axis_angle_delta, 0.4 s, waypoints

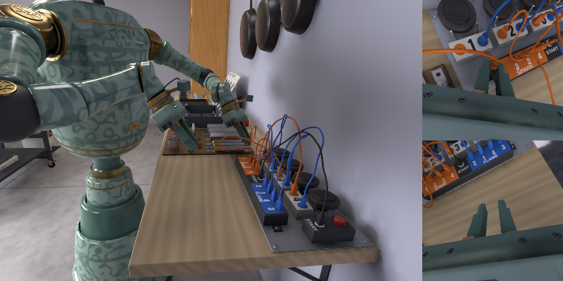R 436 -119 991, 60 13 -79, 21 -98 -1, 21. L 519 184 916, 59 -15 -79, -15 -99 8, 12. Base. Camera 688 -641 1214, -34 88 -34, 93 37 3

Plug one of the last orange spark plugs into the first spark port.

right position: 0.0 0.0 0.0; gripper: 2.0
left position: 0.8 -3.1 -1.7; rotation: 0.65 -0.32 -0.69 6.2; gripper: 0.0
base: 0.0 0.0 0.0
